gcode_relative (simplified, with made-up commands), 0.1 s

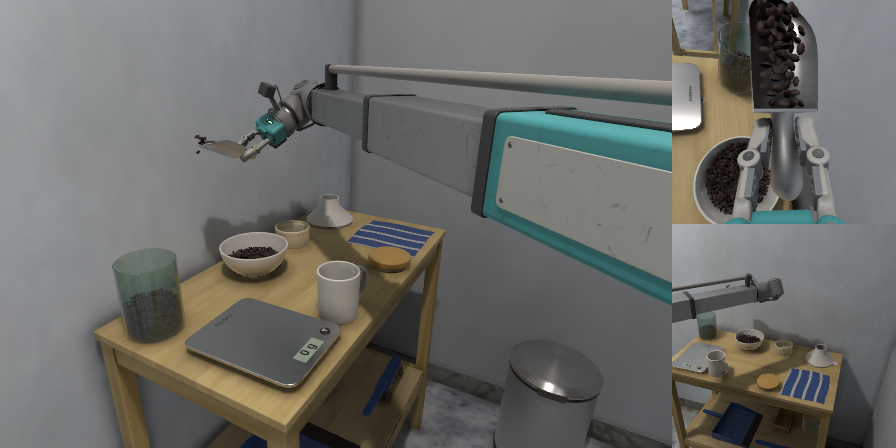R 930 254 277, -34 81 -48, 76 54 37, 17. Camera 62 306 458, 89 -26 -37, -28 -96 1

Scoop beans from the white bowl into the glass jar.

G91 G1 X-11.2 Y15.5 Z-5.9 A-1.7 B-1.6 C1.2 S0.2
